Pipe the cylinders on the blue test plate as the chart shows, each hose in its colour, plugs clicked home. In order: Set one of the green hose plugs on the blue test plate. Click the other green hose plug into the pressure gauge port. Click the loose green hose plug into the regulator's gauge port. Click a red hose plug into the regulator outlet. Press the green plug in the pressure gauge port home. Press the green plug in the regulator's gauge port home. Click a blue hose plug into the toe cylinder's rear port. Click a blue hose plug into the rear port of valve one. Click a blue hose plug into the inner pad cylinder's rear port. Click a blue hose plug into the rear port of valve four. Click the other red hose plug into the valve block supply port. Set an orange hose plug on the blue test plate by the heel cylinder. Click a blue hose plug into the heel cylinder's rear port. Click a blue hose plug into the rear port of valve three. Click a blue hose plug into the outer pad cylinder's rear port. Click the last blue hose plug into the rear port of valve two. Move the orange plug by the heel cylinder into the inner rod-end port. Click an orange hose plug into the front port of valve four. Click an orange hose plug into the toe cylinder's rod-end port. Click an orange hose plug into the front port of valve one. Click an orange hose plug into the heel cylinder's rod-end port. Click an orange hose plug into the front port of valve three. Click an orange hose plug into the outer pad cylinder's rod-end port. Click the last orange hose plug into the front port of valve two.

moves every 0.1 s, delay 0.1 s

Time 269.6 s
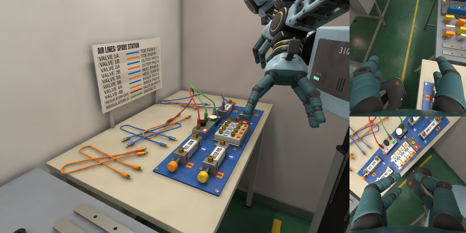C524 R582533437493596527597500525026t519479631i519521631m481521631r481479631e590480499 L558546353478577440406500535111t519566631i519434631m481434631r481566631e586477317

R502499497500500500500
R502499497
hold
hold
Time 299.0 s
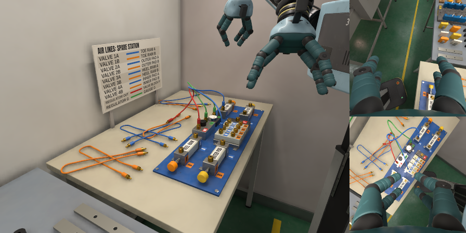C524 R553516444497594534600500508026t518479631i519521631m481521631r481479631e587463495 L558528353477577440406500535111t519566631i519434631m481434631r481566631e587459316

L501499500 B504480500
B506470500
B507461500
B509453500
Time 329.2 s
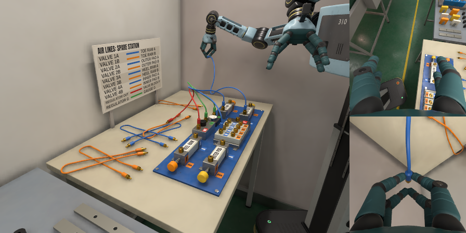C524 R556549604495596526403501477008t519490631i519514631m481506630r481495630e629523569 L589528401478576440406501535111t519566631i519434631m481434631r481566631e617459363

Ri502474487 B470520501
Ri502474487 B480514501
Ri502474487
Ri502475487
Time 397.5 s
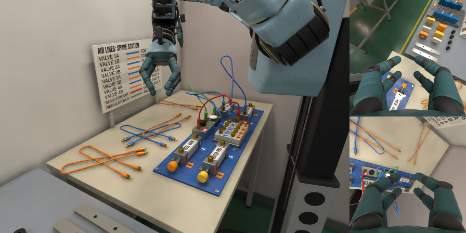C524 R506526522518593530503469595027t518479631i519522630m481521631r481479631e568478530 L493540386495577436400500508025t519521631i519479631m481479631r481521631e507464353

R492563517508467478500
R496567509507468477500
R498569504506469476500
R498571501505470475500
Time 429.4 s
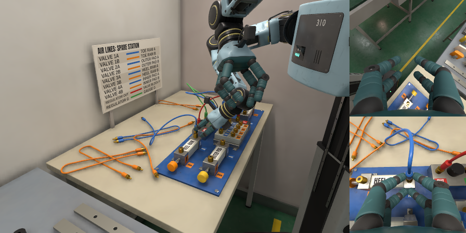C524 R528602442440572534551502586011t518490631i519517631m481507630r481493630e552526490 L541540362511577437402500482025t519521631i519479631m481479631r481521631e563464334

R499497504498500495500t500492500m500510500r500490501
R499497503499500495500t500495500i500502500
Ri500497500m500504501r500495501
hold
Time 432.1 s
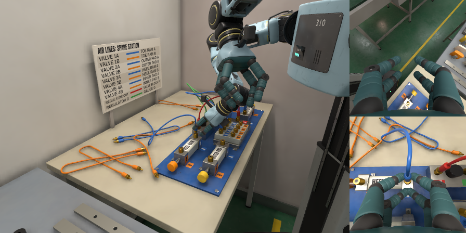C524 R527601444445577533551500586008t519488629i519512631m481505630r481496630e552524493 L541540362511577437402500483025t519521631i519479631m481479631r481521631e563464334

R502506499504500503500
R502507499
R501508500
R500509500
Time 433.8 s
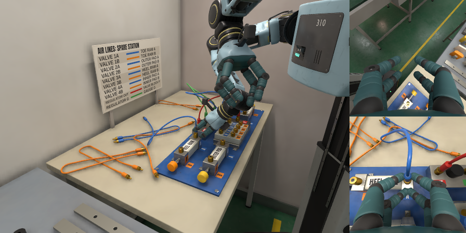C524 R527603444443573536552498586009t519487629i519512631m481506630r481495630e552527490 L541540362511577437402500483025t519521631i519479631m481479631r481521631e563464333

R502499500t500495500i500505500m500505500r500495500 L501464500510500502500
R504496498t500490501i500508500m500513500r500487500 L501452499519500504500
R509486495t500490501r500487500 L502449498525500505500
R514473492499501500500t500496501i500504500m500510500r500489501e496487498 L503455497526500505500
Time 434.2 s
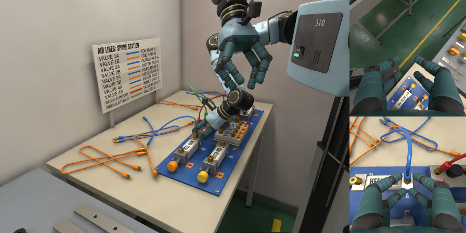C524 R528603443443574536551498586023t519480630i519519631m481513631r481487630e552526490 L541528362509585448402500483025t519521631i519479631m481479631r481521631e568461327

R515454492496506495500t499501501m500505500e493468502 L503466498521500503500
R513438494492512489500 L502476499514500502500
R508430498487519482500 L500486500507500501500
R503428501482523478500
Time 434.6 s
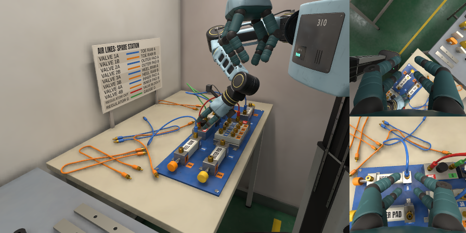C524 R532588441451579536558499582026t518479631i519521631m481521631r481479631e550519491 L542517362505595468402500483025t519521631i519479631m481479631r481521631e577462314

R500430505478526477500 L501497502
R498432508475528478500
R497436511473529479500
R497438515471529481500
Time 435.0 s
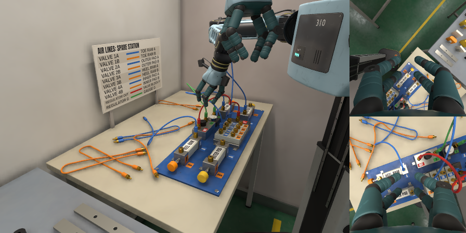C524 R533566442482595524579500561026t518479631i519521631m481521631r481479631e554510503 L541516362505595470402500483025t519521631i519479631m481479631r481521631e578462313

R497441520469529483500
R498443525468529486500
R499445530467529489500
R500446534466529491500
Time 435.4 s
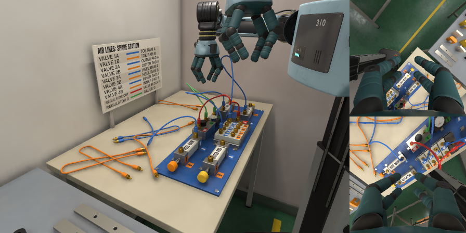C524 R532547447502600491595501533026t518479631i519521631m481521631r481479631e564507517 L541516362505595470402500483025t519521631i519479631m481479631r481521631e578462313

R502447539466529494500
R503449543467528496500
R504452543470525499500
R505457540475522500500
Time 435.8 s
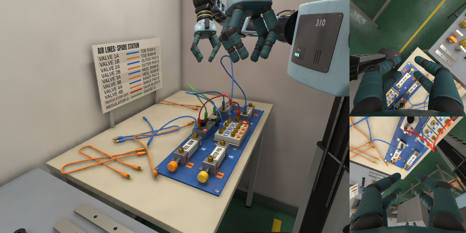C524 R533530459500589454600500501026t518479631i519521631m481521631r481479631e583506531 L541516362505595470402500483025t519521631i519479631m481479631r481521631e578462313

R504466532481516501500
R503476522488511501500
R502486512493506501500
hold
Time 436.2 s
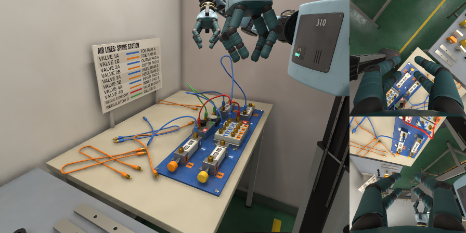C524 R534519469489578438598500482026t518479631i519521631m481521631r481479631e601505537 L542516362505595469402500483025t519521631i519479631m481479631r481521631e578462313

hold
hold
hold
B500500498
B500501491
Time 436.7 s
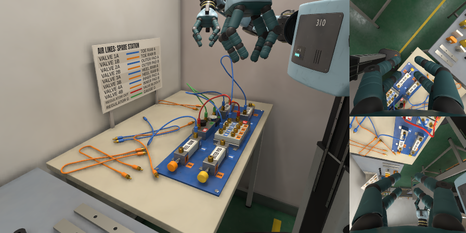C524 R533518470488576437598500481026t518479631i519521631m481521631r481479631e603505538 L541516362505595469402500483025t519521631i519479631m481479631r481521631e578462313

B500503482
B500504472
B500505462
B500506454
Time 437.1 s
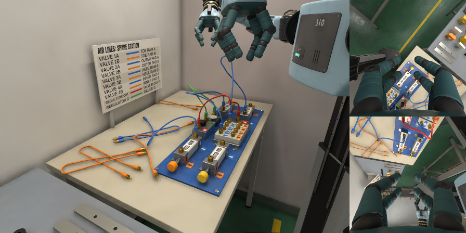C524 R536518474485576437597500476026t518479631i519521631m481521631r481479631e609505538 L539516366504595469401500488025t519521631i519479631m481479631r481521631e573462315

B501507446
B501508439
B501509432
B500510427
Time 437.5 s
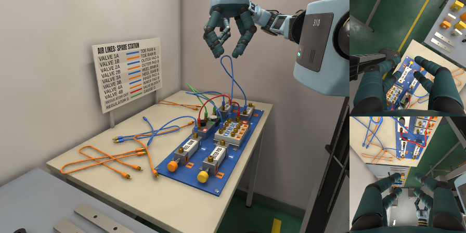C524 R547518485475576440592500461026t518479631i519521631m481521631r481479631e629505537 L533516378499595469400500503025t519521631i519479631m481479631r481521631e559462322

B500511423
B501511420
B501511418
B501511418
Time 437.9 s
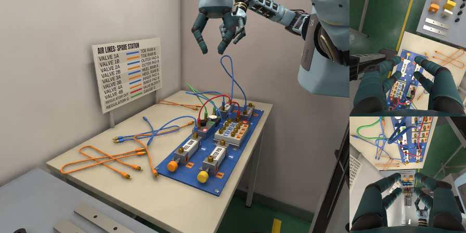C524 R566518498462576448581500441026t518479631i519521631m481521631r481479631e657505530 L527516396492595470403500526025t519521631i519479631m481479631r481521631e540462337

B501511419
B501511421
B501510424
B501509428
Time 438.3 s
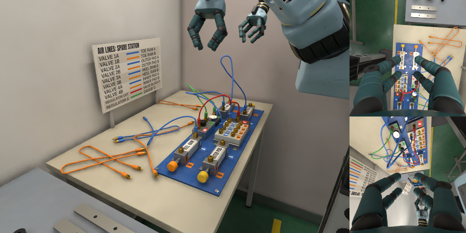C524 R588518506451576458564500424026t518479631i519521631m481521631r481479631e684505515 L526516418485595473412500548025t519521631i519479631m481479631r481521631e524462356

B501509433
B500508439
B500507447
B500506455
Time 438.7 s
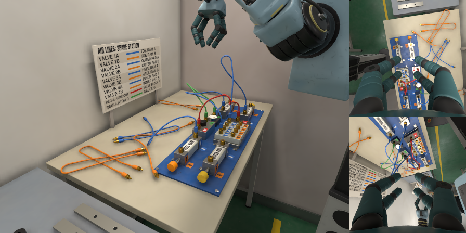C524 R608518509443576469548500412026t518479631i519521631m481521631r481479631e704505499 L529516435480595476424500565025t519521631i519479631m481479631r481521631e515462375

B500505464
B500504473
B500503483
B500501492
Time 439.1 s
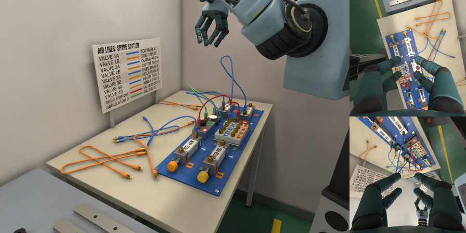C524 R619518509440576476537500407026t518479631i519521631m481521631r481479631e713505488 L533516444477595479432500573025t519521631i519479631m481479631r481521631e511462386

hold
hold
hold
R500502498e499503501 L500503498e500503501
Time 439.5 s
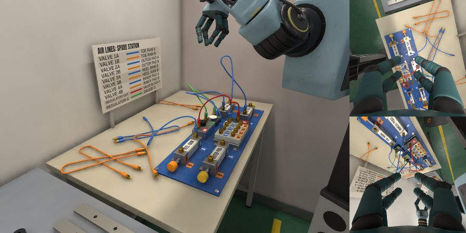C524 R620518509440576477536500407026t518479631i519521631m481521631r481479631e714505486 L533516445477595479433500574025t519521631i519479631m481479631r481521631e511462388

R500508498e499509501 L500509498e500509501
R500517498e499517501 L500517498e500517501
R500524499e500523500 L500524499e500524501
R500531499e501528499 L500531499e499529501
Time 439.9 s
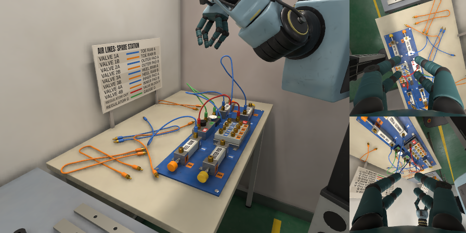C524 R620520509440576477536500407026t518479631i519521631m481521631r481479631e714507486 L533519445477595479433500574025t519521631i519479631m481479631r481521631e511465388

R500533499e501529499 L500534499e499530502
R500530498e500529500 L500530498e499529501
R500527498e499528501 L500527498e500527500
R500527498e499527501 L500527498e500527500
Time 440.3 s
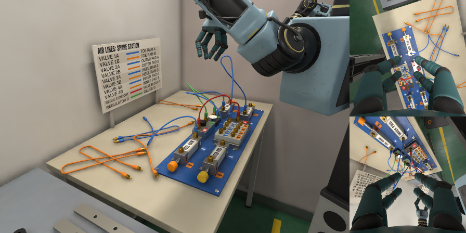C524 R620531509440576476536500407026t518479631i519521631m481521631r481479631e715516486 L533529445477595479433500574025t519521631i519479631m481479631r481521631e511474388

R500528498e499527501 L500528498e500528501
R500527499e499528501 L500527499e500528501
R500526499e499528501 L499526499e500528501
R500526499e499528501 L499527499e500528501
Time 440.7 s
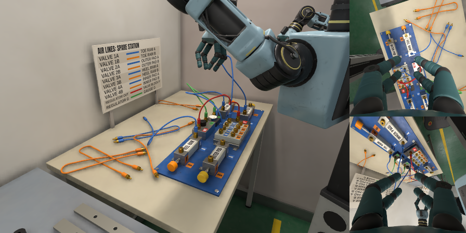C524 R620540509440576477536500407026t518479631i519521631m481521631r481479631e715525486 L533538445477595479433500574025t519521631i519479631m481479631r481521631e511483388

R500527499e499528501 L500527498e500528500
R500525498e499528501 L500526498e500528500
R500521498e498528503 L500521498e501526500
R500513498e498520503 L500514499e501519500
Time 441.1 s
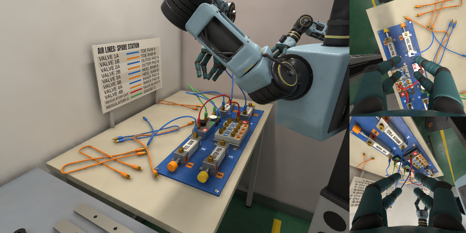C524 R620549509440576476536500407026t518479631i519521631m481521631r481479631e715535486 L533547445477595479433500574025t519521631i519479631m481479631r481521631e511493388

hold
hold
hold
hold
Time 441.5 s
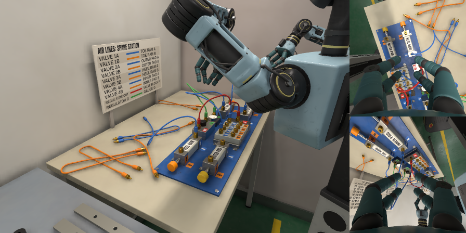C524 R620552509440576477536500407026t518479631i519521631m481521631r481479631e714540486 L533551445477595479433500574025t519521631i519479631m481479631r481521631e511497388

L495500503501499501500
L489500510503498501500
L478500522506495502500
L467500534509492504500
L455499545514488505500
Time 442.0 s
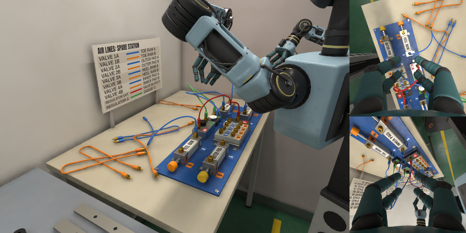C524 R620552509440576477536500407026t518479631i519521631m481521631r481479631e714540486 L530551448477595481431497572025t519521631i519479631m481479631r481521631e511498389

L448499553517485506500e501504516
R500500499 L443498556521482507500e502504517
L442497557523481507500
L442497556525480506500
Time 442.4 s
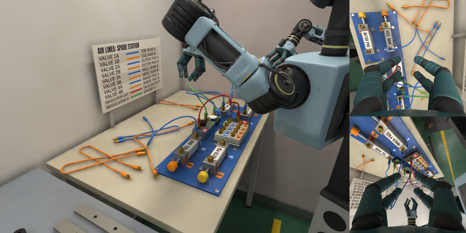C524 R620552509440576477536500407026t518479631i519521631m481521631r481479631e714540486 L514550465474596493421483559025t519521631i519479631m481479631r481521631e511499394

L442496556526479505500
L442496555528479504500
L443496555529479503500
L443497553529479501500
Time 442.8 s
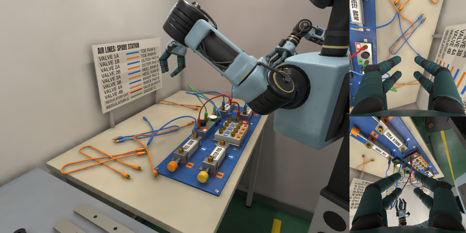C524 R620552509440576477536500407026t518479631i519521631m481521631r481479631e714540486 L495549484469594512411467532025t519521631i519479631m481479631r481521631e511503401

L444499552529479500500
L445507550530480498500e500521526
L448518547530481497500
L455535539530482496500
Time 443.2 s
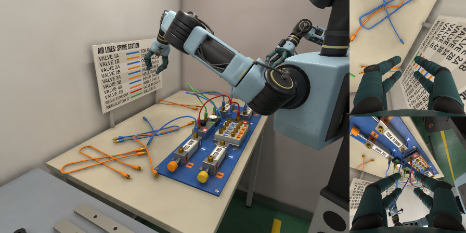C524 R620552509440576477536500407026t518479631i519521631m481521631r481479631e714540486 L477549503464588532407463499025t519521631i519479631m481479631r481521631e511509410

L464551529529482495500
L475565516528484493500e479535491
L484573506528485492500e475539483
L491578500527487491500e476543481
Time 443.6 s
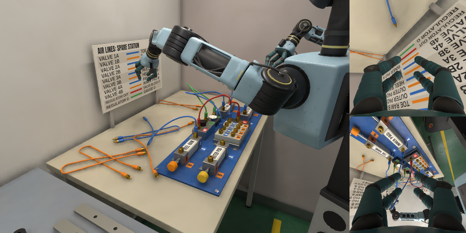C524 R620552509440576477536500407026t518479631i519521631m481521631r481479631e714540486 L464564515460577550409473469025t519521631i519479631m481479631r481521631e508518413

L495580497524489491500e481547485
L498576497520492492500e487547492
L500569498515495493500e493544497
L501553498e496537499
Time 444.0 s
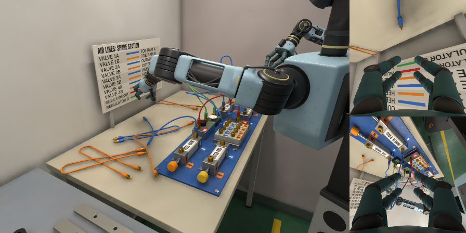C524 R620552509440576477536500407026t518479631i519521631m481521631r481479631e714540486 L461589515459565564413492452025t519521631i519479631m481479631r481521631e501533408

L501537498505499498500
L501521498
L501509498
hold
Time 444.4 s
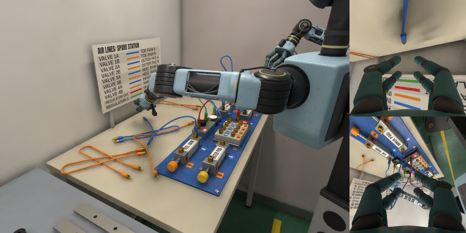C524 R620552509440576477536500407026t518479631i519521631m481521631r481479631e714540486 L461603515460562568414499449025t519521631i519479631m481479631r481521631e500543408

hold
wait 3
L501499499
L502499500
hold
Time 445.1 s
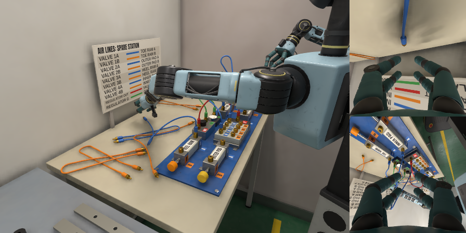C524 R620552509440576477536500407026t518479631i519521631m481521631r481479631e714540486 L461604515460561568414500449025t519521631i519479631m481479631r481521631e500543408

hold
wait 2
L500502500t500498500i500505499m500506499r500495499
L500506502t500490497i500517494m500518494r500483494
L500512505t500496499i500507498m500508497r500493498
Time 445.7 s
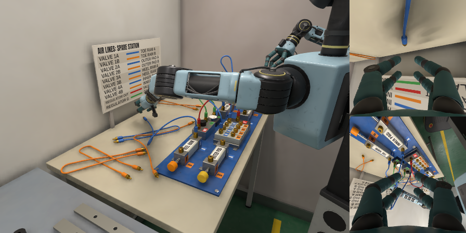C524 R620552509440576477536500407026t518479631i519521631m481521631r481479631e714540486 L461604516460561568414500449025t519521631i519479631m481479631r481520631e500543408

L500518508t500488496i500518493m500518492r500482493
L500524510t500504502i500492503m500492503r500508503
L500527509500501500500
L500524506i500488504r500511504
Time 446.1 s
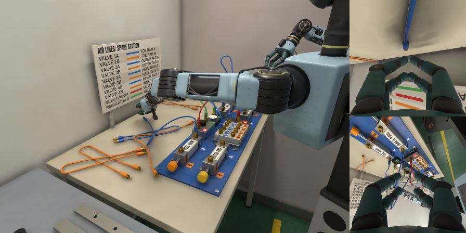C524 R620552509440576477536500407026t518479631i519521631m481521631r481479631e714540486 L461610518460562568414500450001t519511628i519493627m481493627r481507627e502547412

L501519502
L501512500
L500508499
Lm500499500
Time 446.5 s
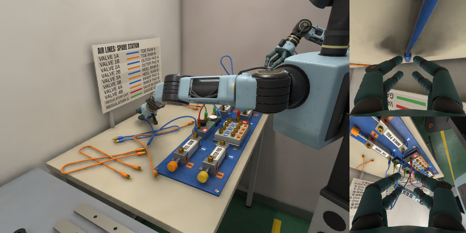C524 R620552509440576477536500407026t518479631i519521631m481521631r481479631e714540486 L461617520461562568413500450020t519518631i519482631m481482631r481518631e505552416

hold
hold
hold
L501502498t500495500i500504500m500506500r500495500
L501503498
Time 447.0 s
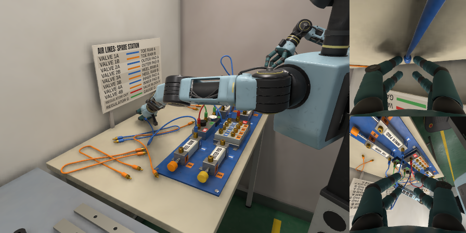C524 R620552509440576477536500407026t518479631i519521631m481521631r481479631e714540486 L461618520461562568413499450020t519518631i519482631m481482631r481518631e506553417

Lr500495500
Lt500495500i500504500m500506500r500495500
Lt500495500i500505500m500506500r500495500
Lt500495500r500495500
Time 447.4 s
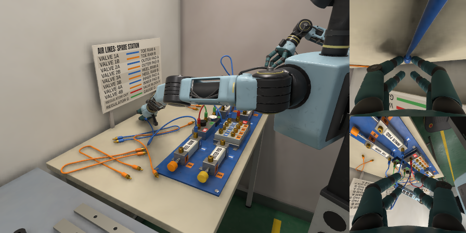C524 R620552509440576477536500407026t518479631i519521631m481521631r481479631e714540486 L461618520461561568413500450013t518514631i519484631m481488631r481513631e506553417

Lt500500499i500499500m500506500r500495500
L499504498t500501499r500495500
Lt500497499i500503499m500502499r500499499
L500503498t500484494i500522491m500519489r500481490
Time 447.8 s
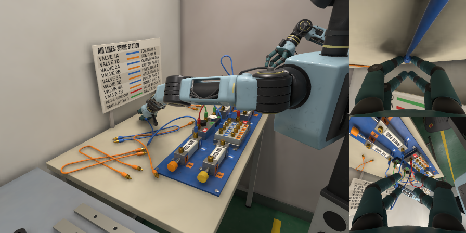C524 R620552509440576477536500407026t518479631i519521631m481521631r481479631e714540486 L461618520461561569413500450012t518513631i519485631m481493632r481508631e506553417

L500499498t500473485i500538477m500534473r500466474
L500493498499501499500t500467477i500547462m500541460r500458461
L503475494496506498500t501469478m500540461r500460462
L508457490491513496500t501472482i500544466m500538466r500462467
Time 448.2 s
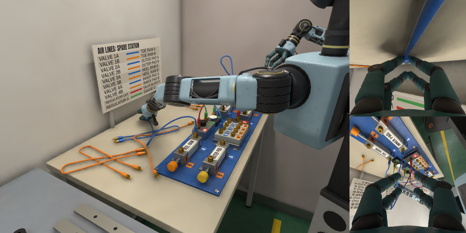C524 R620553509440576476536500407026t518479631i519521631m481521631r481479631e714540486 L461618520461562568413500450007t518509630i519486631m481496630r481505630e506552416

L516445485484523495500t501477487i500539474m500532475r500468475
L524441483479533493500t500474484i500543467m500537468r500463468
L531443482474540493500t500471481i500546462m500540463r500460463
L534446482472545494500
